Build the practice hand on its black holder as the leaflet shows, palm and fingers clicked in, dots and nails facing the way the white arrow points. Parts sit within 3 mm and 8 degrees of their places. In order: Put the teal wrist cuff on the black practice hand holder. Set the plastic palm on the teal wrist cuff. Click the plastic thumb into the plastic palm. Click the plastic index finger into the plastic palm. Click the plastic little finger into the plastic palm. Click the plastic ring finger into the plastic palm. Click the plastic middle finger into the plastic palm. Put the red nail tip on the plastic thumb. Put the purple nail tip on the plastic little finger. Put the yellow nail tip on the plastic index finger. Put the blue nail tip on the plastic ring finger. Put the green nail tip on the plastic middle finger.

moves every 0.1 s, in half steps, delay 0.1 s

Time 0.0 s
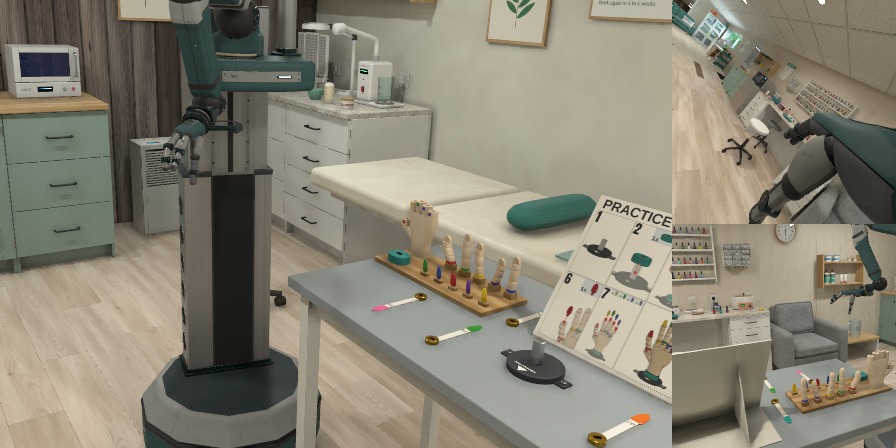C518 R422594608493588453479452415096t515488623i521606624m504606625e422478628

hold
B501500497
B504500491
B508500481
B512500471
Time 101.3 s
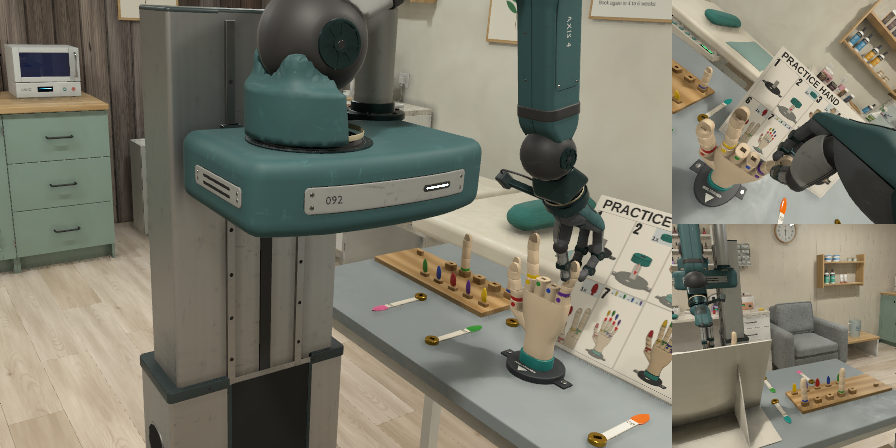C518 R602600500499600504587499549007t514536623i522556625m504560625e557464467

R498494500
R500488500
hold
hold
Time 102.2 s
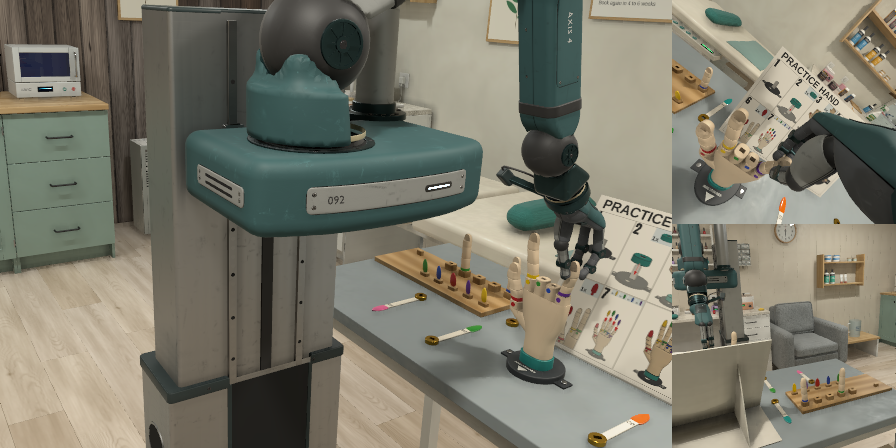C518 R602599500498600503587500549010t514534624i522557625m503562626e557462467

Rt501488500i500516500m500512500
Ri500513500m500508500
Rt501493500
Ri499502500m501500500
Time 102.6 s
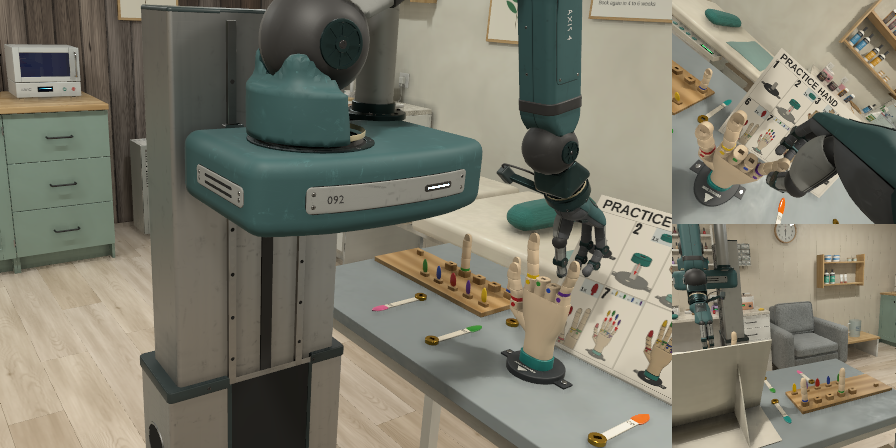C518 R602598500498600503587500549032t515524624i522570625m503572626e556462467

hold
hold
hold
R498496500
R498474500
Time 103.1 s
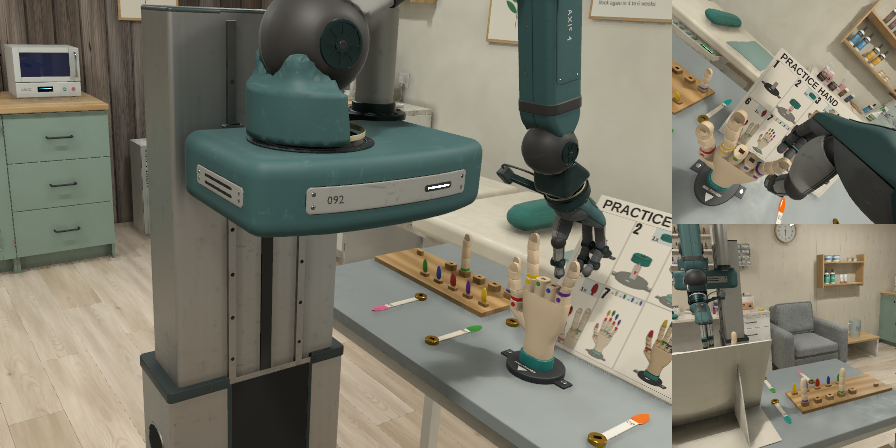C518 R602598500498600503587500549035t515522624i521572625m504572626e556462467

R500452500500500498500
R504444502505498492500
R507450507507498485500
R511464513512496479500
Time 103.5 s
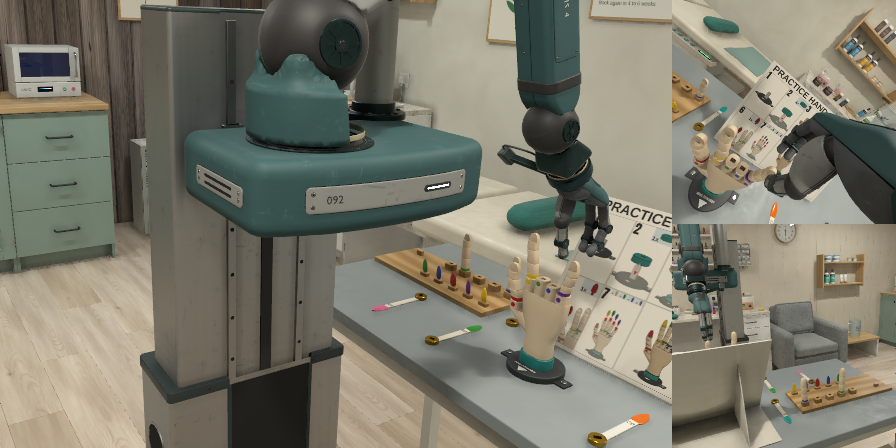C518 R602589501502600505587495549035t515522624i521572625m504572626e552456464

R514476517512496475500
R514482517515496473500
R515482515515496471500
R515482515515496471500
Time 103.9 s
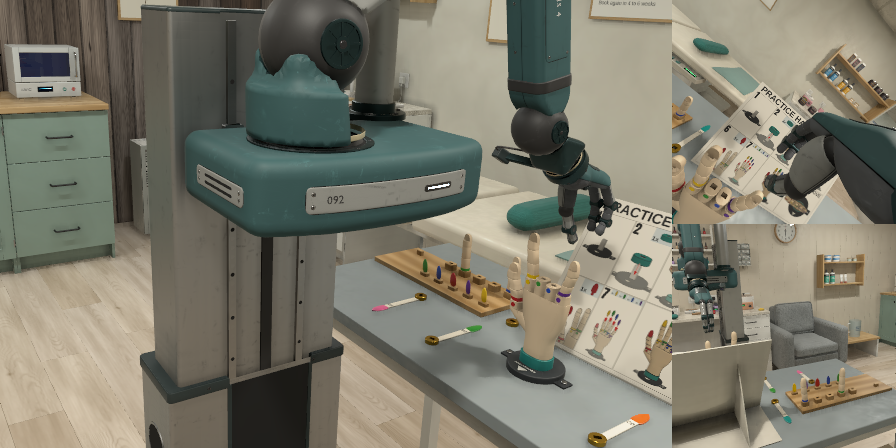C518 R606583504521597515582474550035t515522624i521572625m504572626e551455464

R513484515515498473500
R511486513512498479500
R507490509507498485500
R505494507505498490500
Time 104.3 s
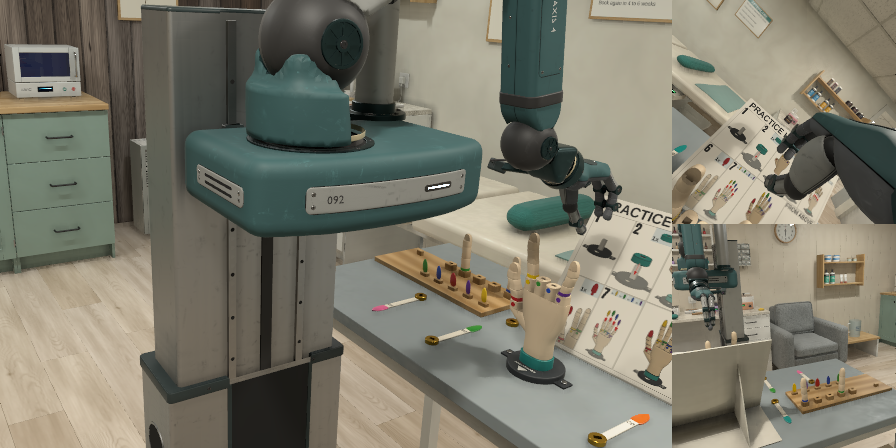C518 R609579508537590524575456549035t515522624i521572625m504572626e553458466

R502500502
hold
hold
hold
B493500500
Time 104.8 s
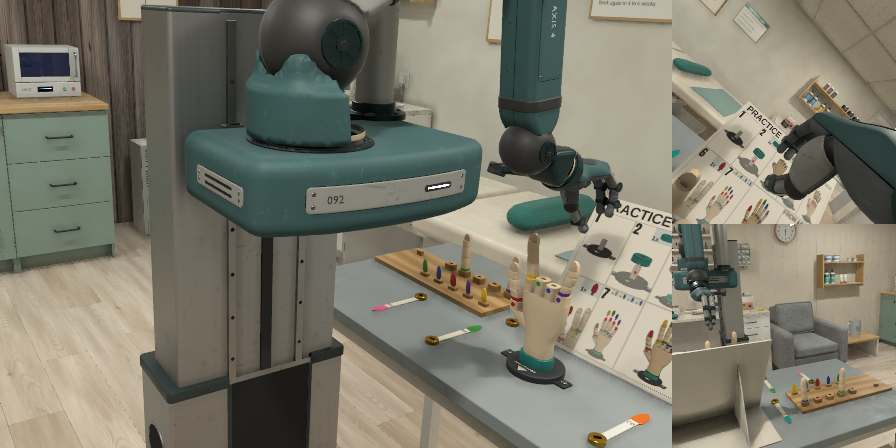C518 R610579508539588526574453549035t515522624i521572625m504572626e554460467

B482500500
B469500500
B458500500
B448500500
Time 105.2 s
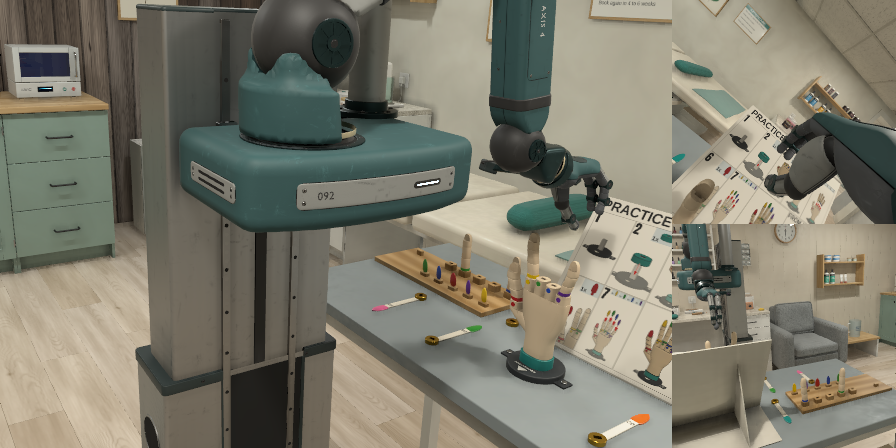C518 R606579514539588526574453548035t515522624i521572625m504572626e550460473

B442500500
B438500500
B437500500
B438500500
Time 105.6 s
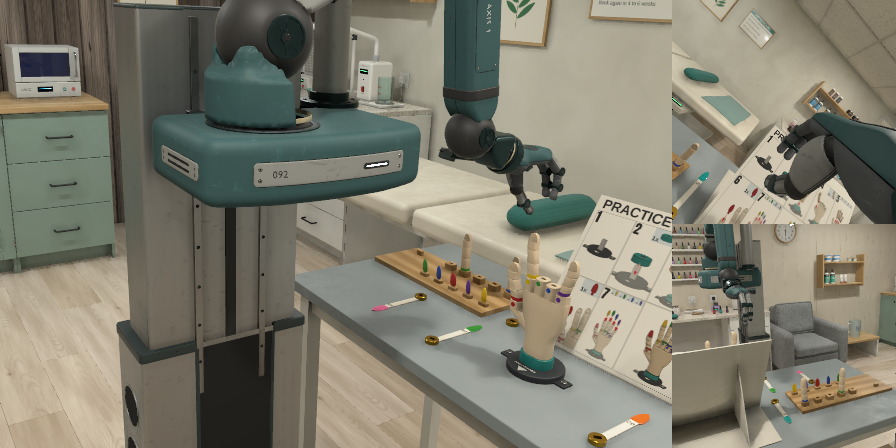C518 R593579534539588526574453549035t515522624i521572625m504572626e537460493

B443500500
B451500500
B461500500
B472500500
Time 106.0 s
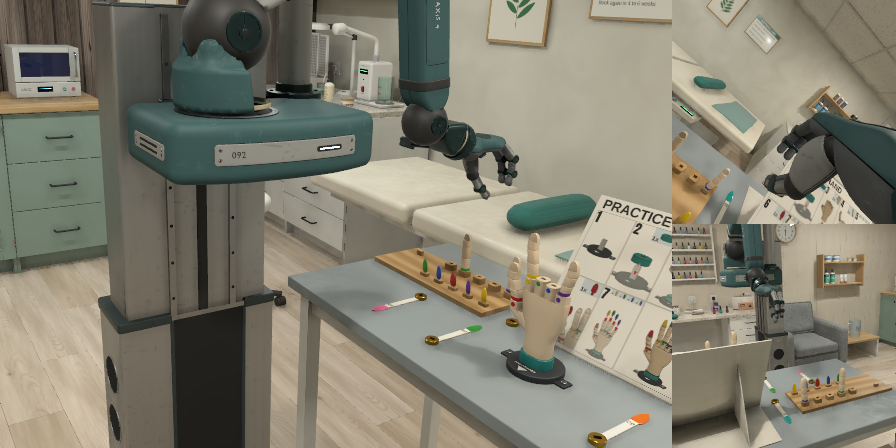C518 R579579555539588525574453549035t515522624i521572625m504572626e523460514

B485500500
hold
hold
hold
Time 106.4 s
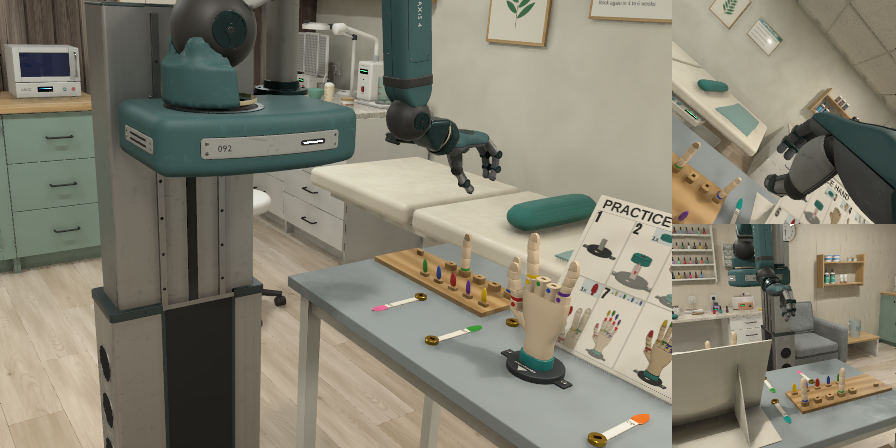C518 R574579562539588525574453549035t515522624i521572625m504572626e519460520

hold
hold
hold
hold
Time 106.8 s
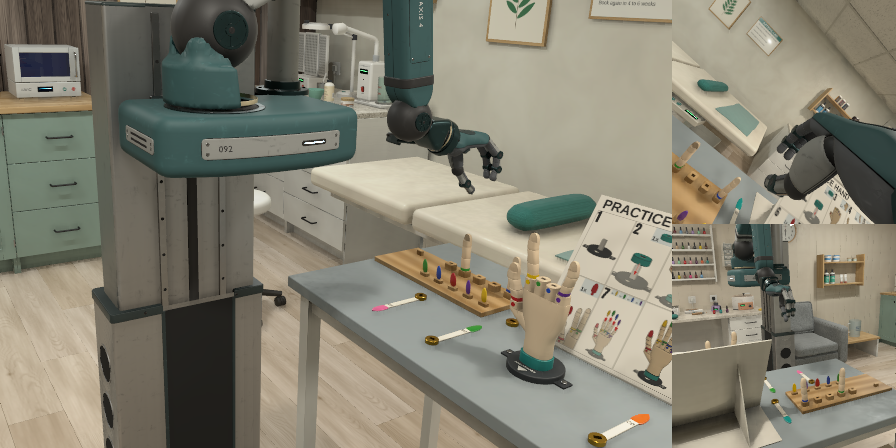C518 R574579561539588525574453549035t515522624i521572625m504572626e519460520

R513516509495500506500
R528532519493500511500
R540544526488500517500
R547550529486500519500
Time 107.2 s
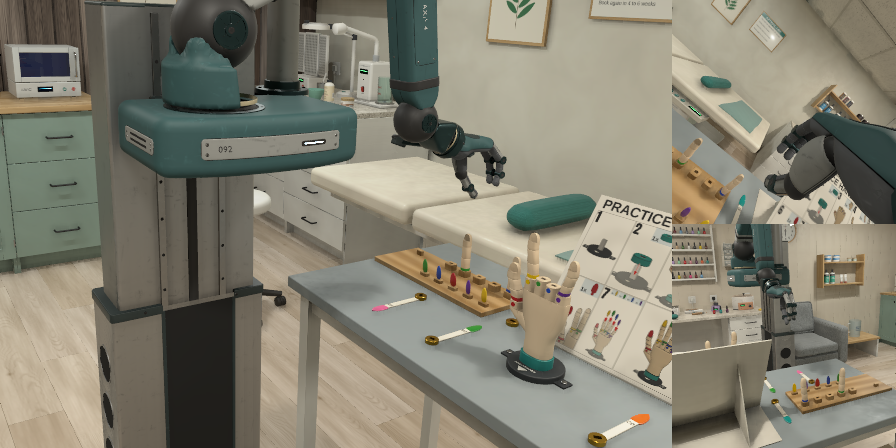C518 R577583563536591523576458550035t515522624i521572625m504572626e520462521

R547552531486500521500
R547554531488500521500
R549554531488500521500
R549554531486500521500
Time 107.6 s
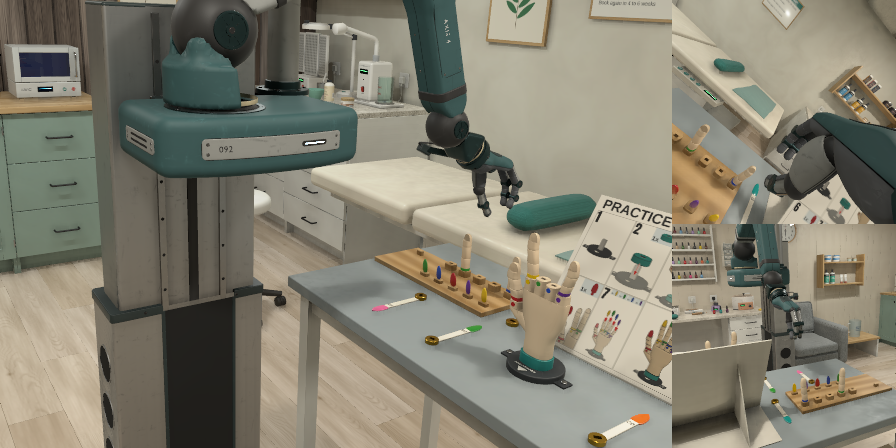C518 R587595569521597513581475553035t515522624i521572625m504572626e525470524

R549554531488500519500
R547552531488500519500
R540544524491500515500
R529532517493500511500
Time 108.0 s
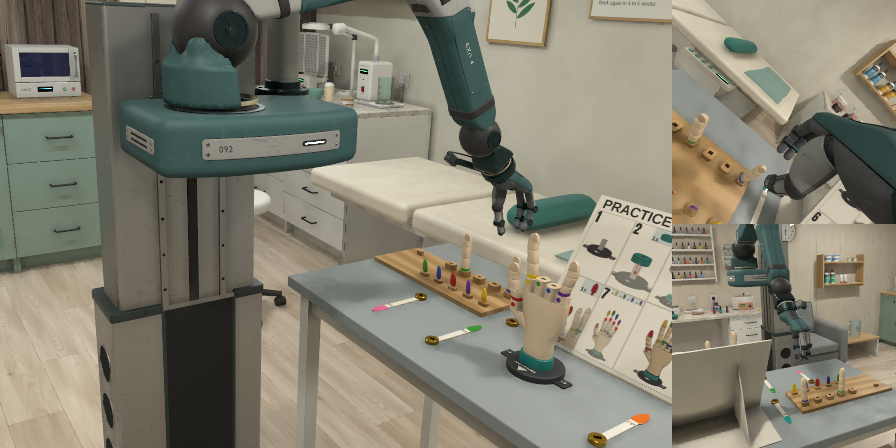C518 R598607576505600503584494555035t515522624i521572625m504572626e530484527

R515516509
hold
hold
R498498498500500500500
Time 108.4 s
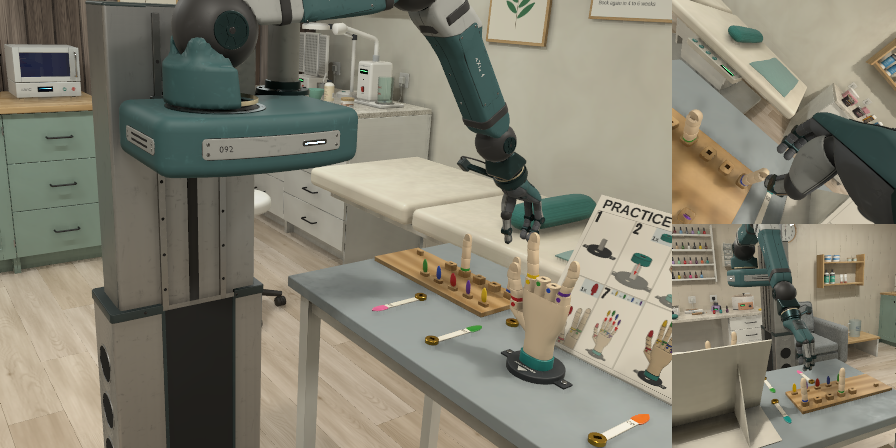C518 R601611578500600500584500555035t515522624i521572625m504572626e532491528

hold
R500500500
hold
hold
hold
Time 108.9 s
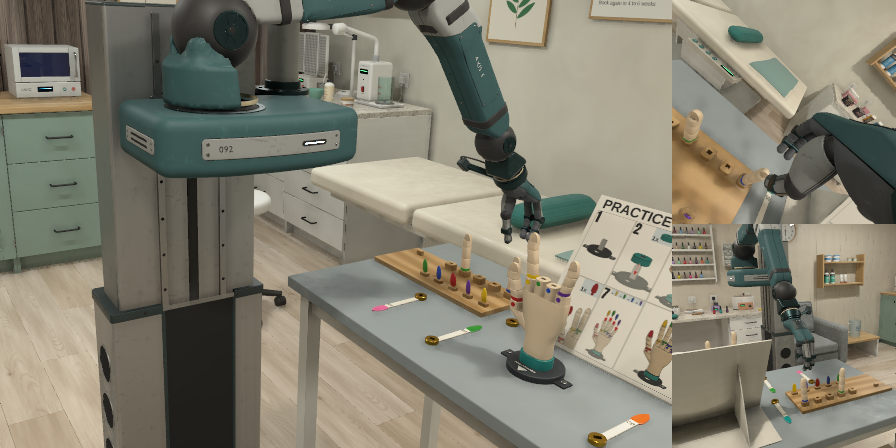C518 R601611578500600500584500555035t515522624i521572625m504572626e532491528

hold
R502524498
R506548497
R506554497
R502548498
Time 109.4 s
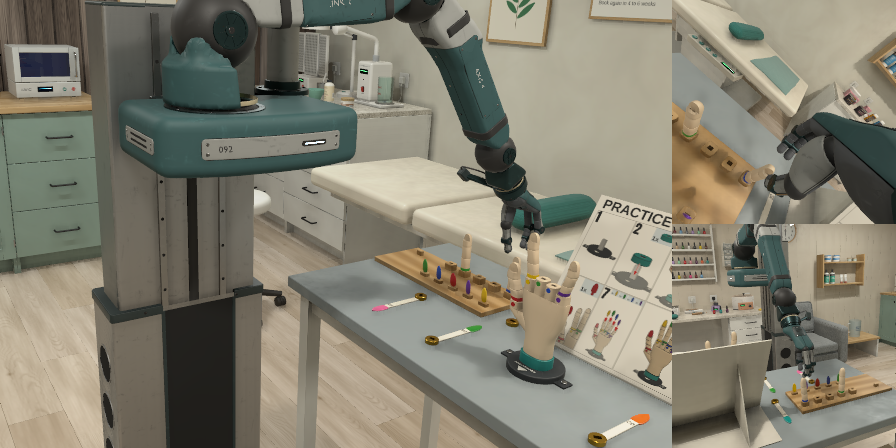C518 R602618578500600500584500554035t515522624i521572625m504572626e533496529

R500542498
R500536498
R500522498
hold
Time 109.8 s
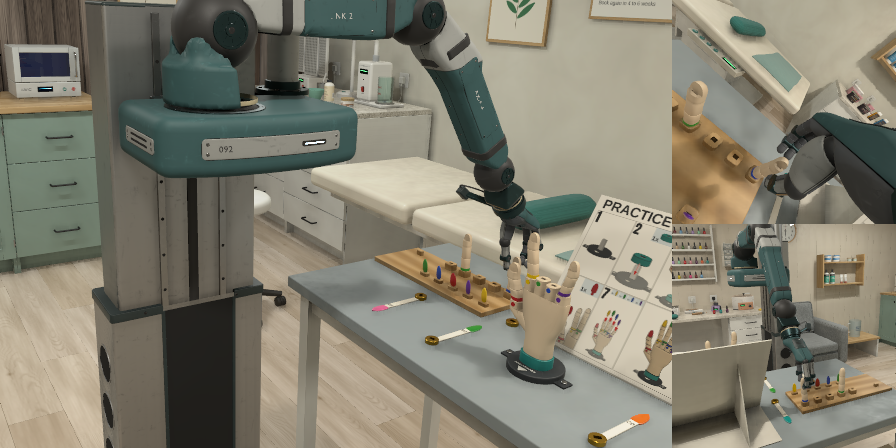C518 R602627578500600500584500554035t515522624i521572625m504572626e534504529

hold
hold
Rt501508501i501495501m499495501
hold
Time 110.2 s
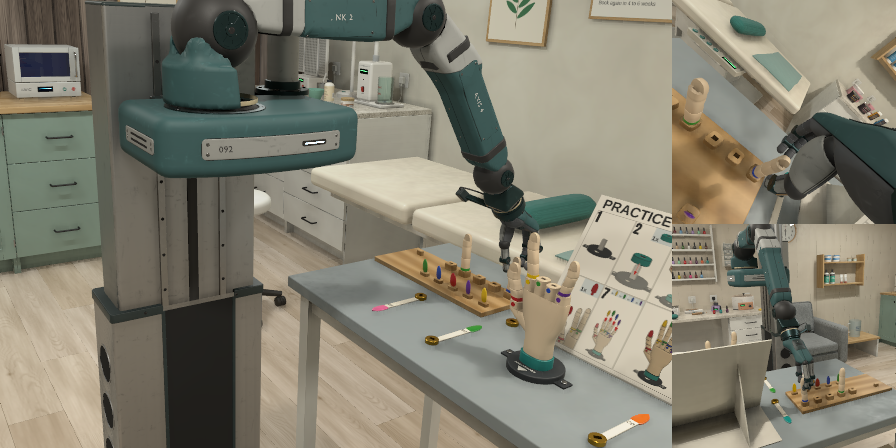C518 R602627578500600500584500554034t515522624i521572625m504572626e534505529

Rt501509500m500494500
Rt501507500i500494500m500493499
Ri499494500m500493499
R500500500500500500500i499493499m500495499
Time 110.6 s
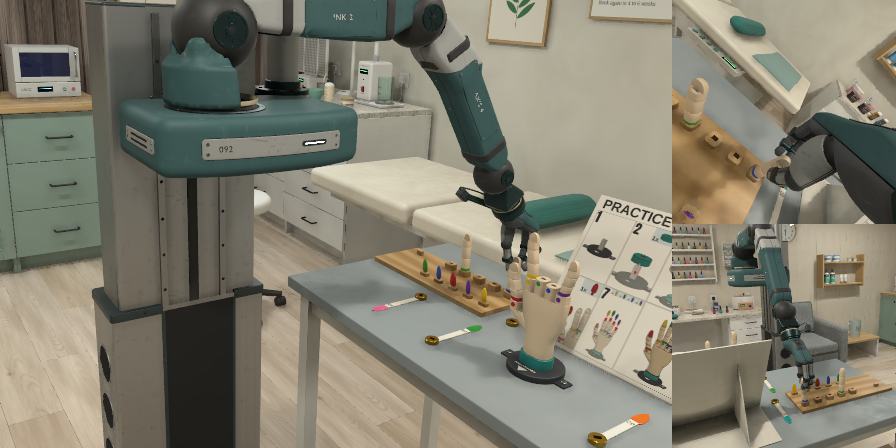C518 R602627578500600500584500554016t516533625i522565626m504563626e534505529

hold
Rt500502499i500496499m501497499
Rt499502499i500495499m501496499
Rt499501499i500494498m501496499
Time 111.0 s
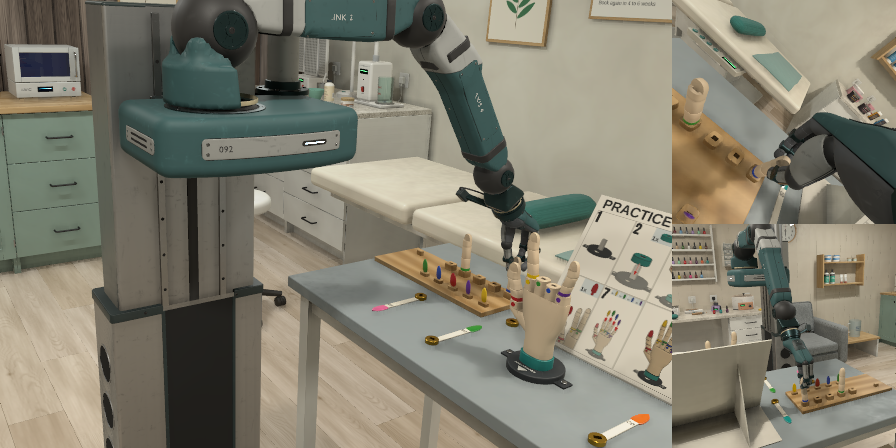C518 R602627578500600500584500554013t516532625i521561626m504560625e534505529

Rt499503498i500494498
Rt499505498
R498496500t499509498i500497499m499500500
R498476500
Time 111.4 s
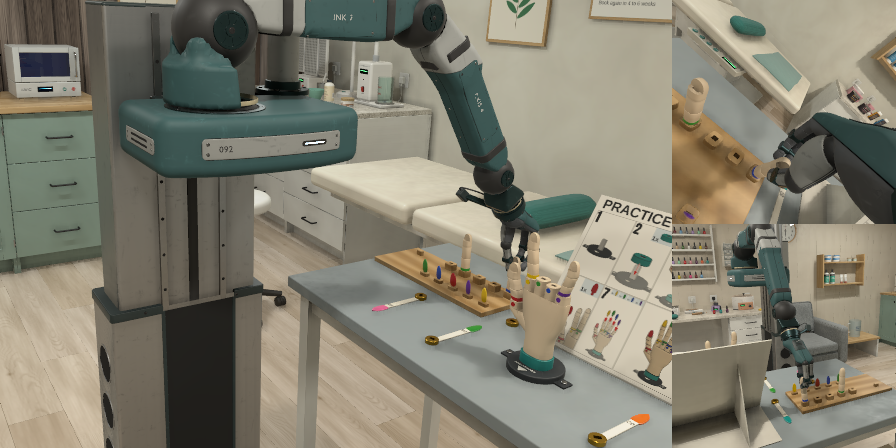C518 R602627578500600500584500554012t515531624i521558625m505558625e534505529

R496454498
R489428493
R481408486
R475396484
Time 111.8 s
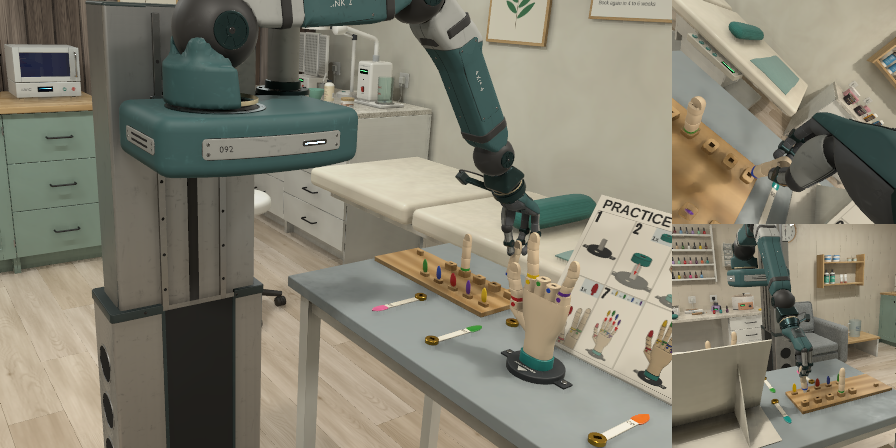C518 R601615577500600500584500554012t514533624i522559625m504560626e533496529

R470392481
R458398476
R445408469
R430428459
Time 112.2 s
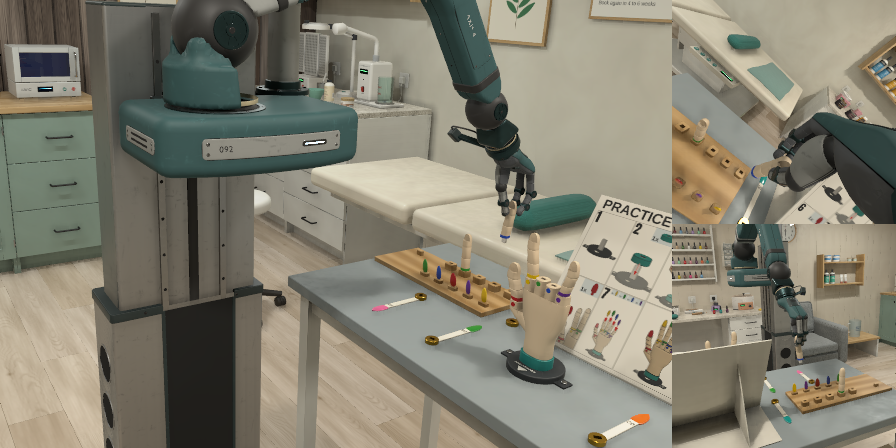C518 R593593572501600500584499554012t514533624i522559625m504560626e526473524

R418448454
R424472457
R439490466498498502500
R465498483
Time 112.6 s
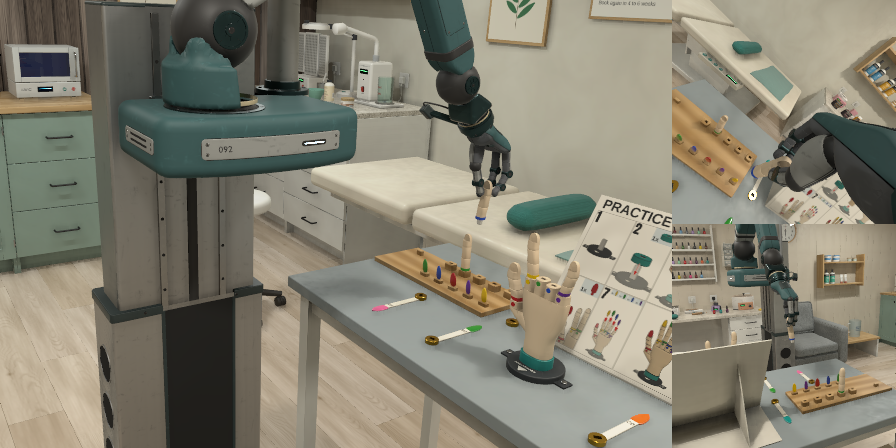C518 R577583563501600500584499555012t514533624i522559625m504560626e517457519

R488500495
hold
hold
hold
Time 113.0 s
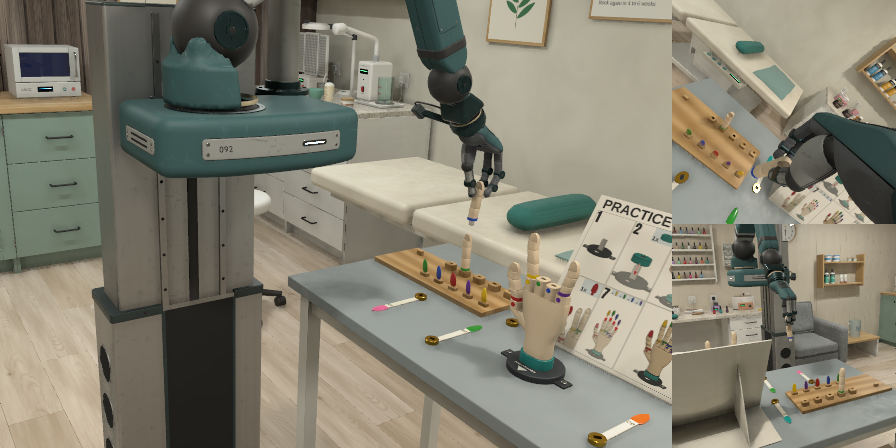C518 R574583561500600500583500555012t514533624i522559625m504560626e515455518

B507500500
B520500500
B533500500
B544500500
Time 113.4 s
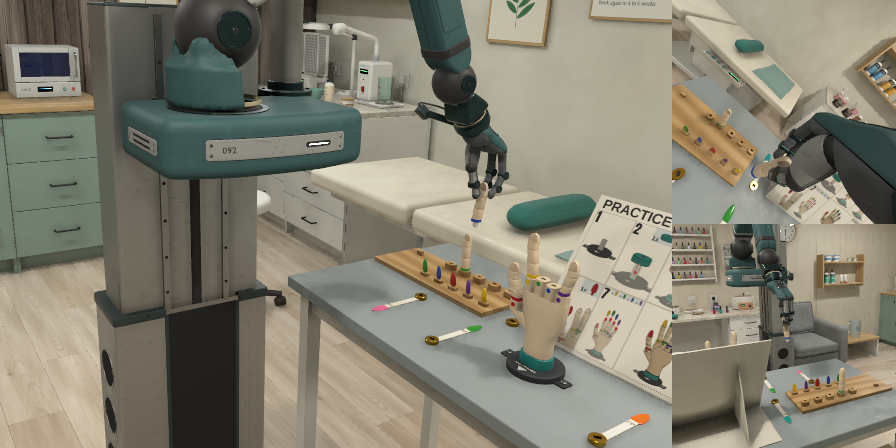C518 R577583557500600499583500555012t514533624i522559625m504560626e517455515

B554500500
B559500500
B561500500
B560500500
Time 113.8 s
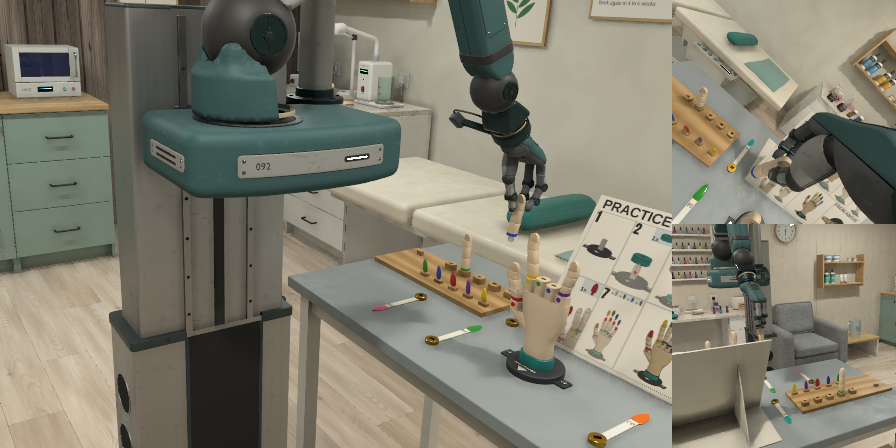C518 R591583537500600500583500555012t514533624i522559625m504560626e530455497

B556500500
B548500500
B537500500
B525500500
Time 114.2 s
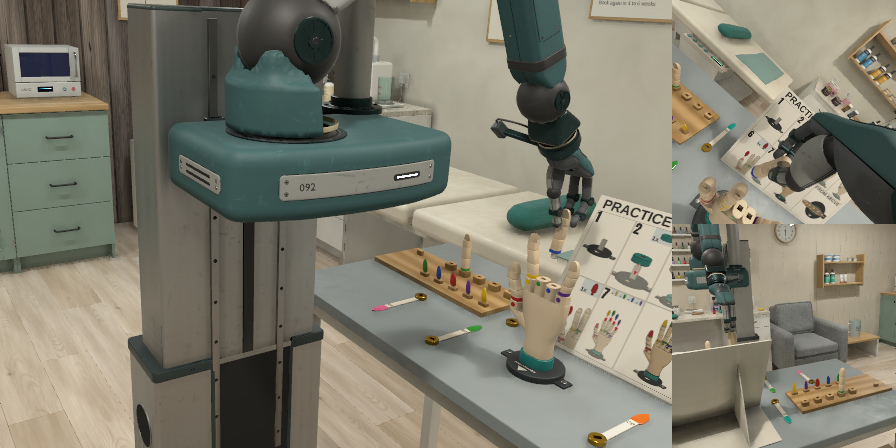C518 R603583518500600500583500555012t514533624i522559625m504560626e543455476

hold
hold
hold
hold
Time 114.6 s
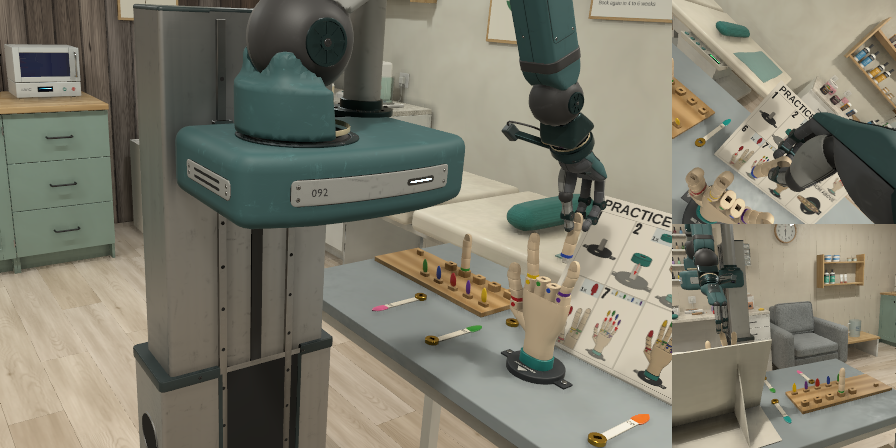C518 R605583515500600500583500555012t514533624i522559625m504560626e546455471

hold
hold
hold
hold
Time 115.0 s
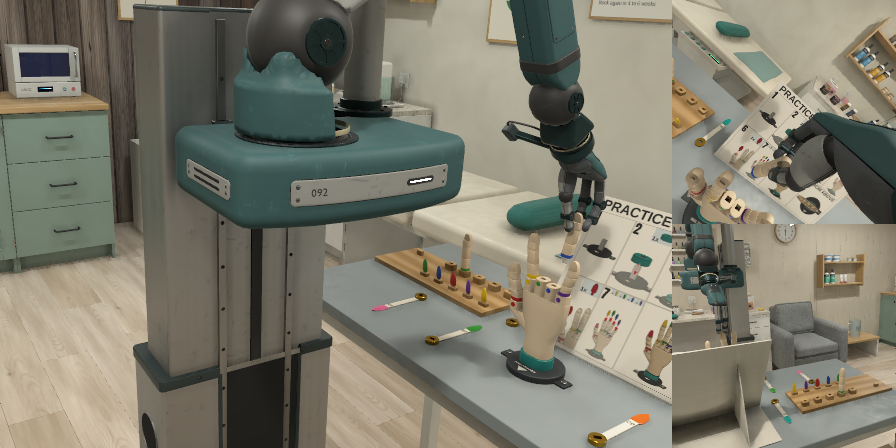C518 R606583515500600500583500555012t514533624i522559625m504560626e546455471

hold
hold
hold
hold
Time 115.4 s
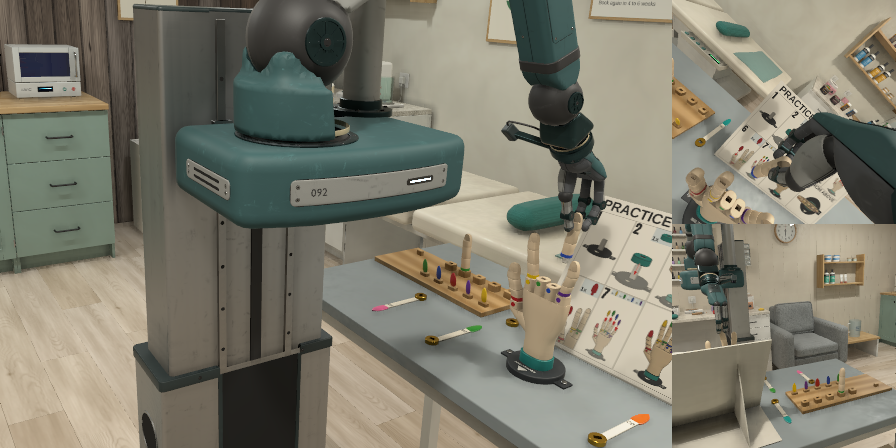C518 R606583515500600500583500555012t514533624i522559625m504560626e546455471

R490502483500502500500
R479506468502506500500
R476506462502508500500
R476508462502506500500
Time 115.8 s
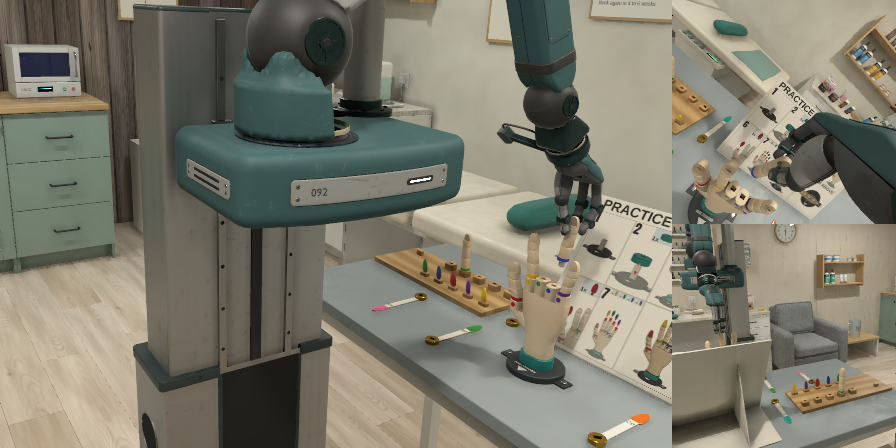C518 R603584510500600501585500553012t514533624i522559625m504560626e546454470

R481512470500506500500
R488516481
R495520491500502502500
R498520496
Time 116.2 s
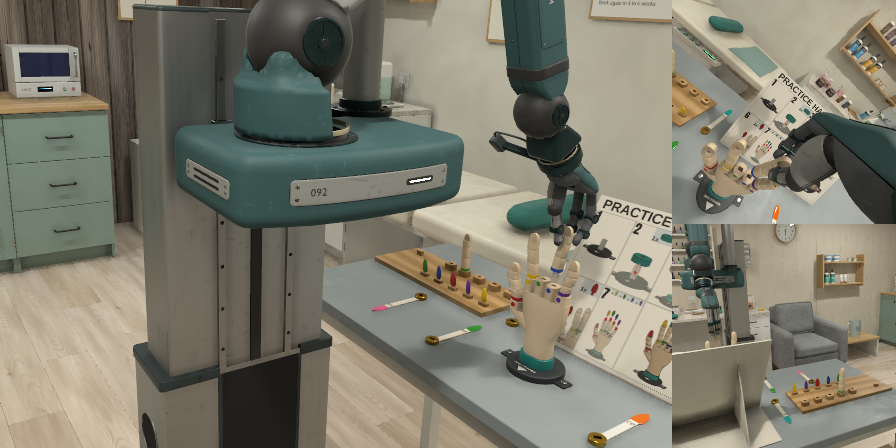C518 R599587505500600501586500550012t514533624i522559625m504560626e546453469

R500520498500500500500
R500518500
R500510500
R500502500
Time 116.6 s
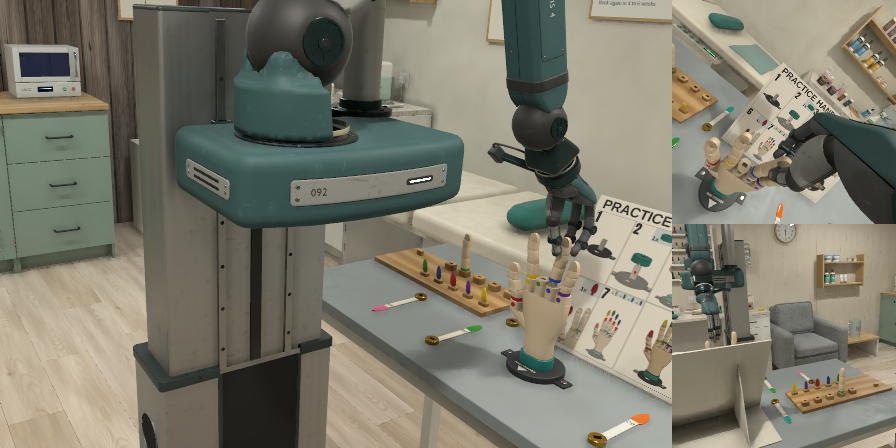C518 R599591505499600501587500550012t514533624i522559625m504560626e549456470

hold
hold
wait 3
Rt501509498m501496499
Rt502517494i499490496m501494497
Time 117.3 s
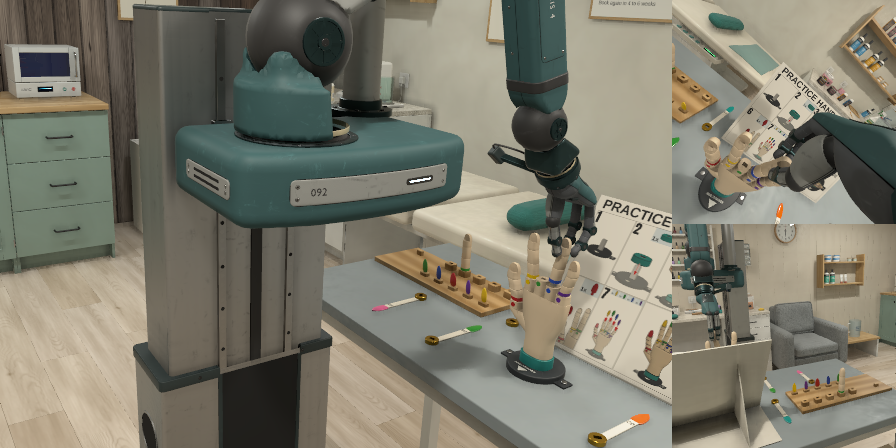C518 R599591505499600501587500550012t514533624i522559625m504560626e549457470

Rt503524491i499485494m501491496
Rt502517494i499490496m500493497
R498500500
R498502502
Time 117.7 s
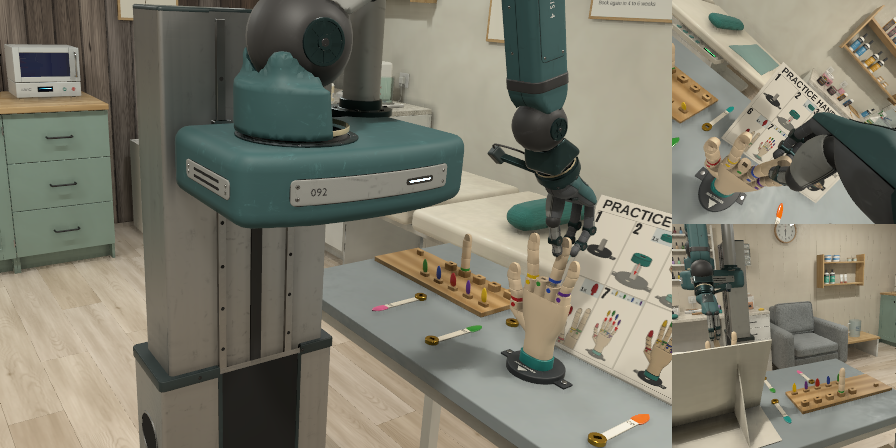C518 R599591505499600501587500550010t515534624i522559625m504559625e549457470

R498506504
R498508504
R498512502
R498514500
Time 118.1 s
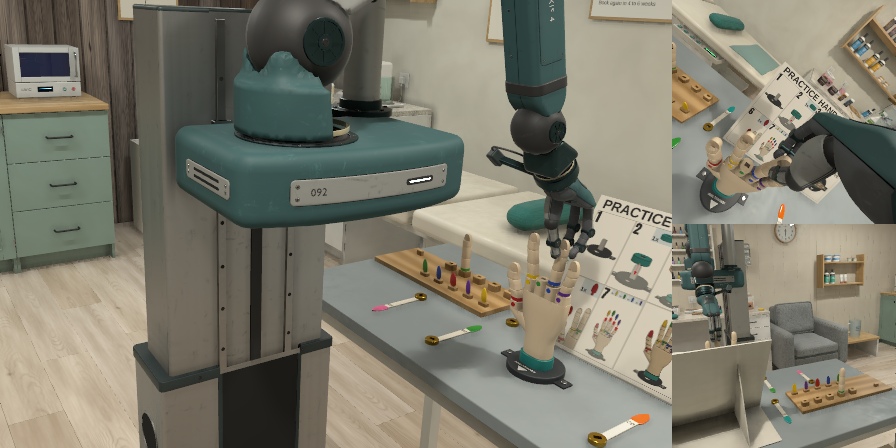C518 R599593505499600502587500550010t515534624i522559625m504559625e549457471

R498514500
R498518500t502519493i499489496
R498520500t502521492i499487495m501493497
R498518500t502523492i499486495m501492497
